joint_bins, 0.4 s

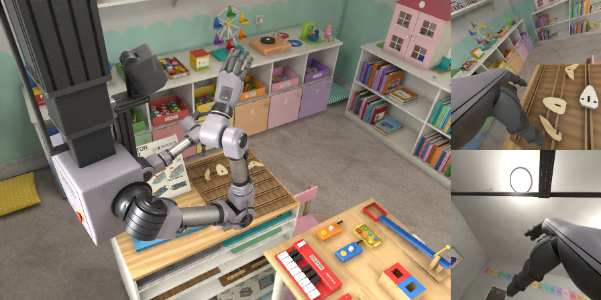R joints 57 6 132 -152 57 -170, 461 -76 855, 87 49 4, -2 -3 100, 96, tips 15 -12 123, 26 105 124, 5 106 125, -16 106 122, -40 102 103. L joints 30 4 75 -8 -70 37, 648 333 187, 7 -17 -98, -83 -56 4, 71, tips 15 12 123, 26 -105 125, 5 -43 76, -11 -40 66, -27 -38 59. Torso joints 579. Base. Camera -210 -862 1388, 49 60 -64, 78 -62 2

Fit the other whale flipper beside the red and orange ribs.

128 128 128 128 128 128 255 128 128 128 128 128 128 128 128 128 128 128 128 128 128 128 127 126 125 123 131 135 189 128 128 128 128 128 128 128 128 128 128 128 128 128 128 128 128 128 128 128
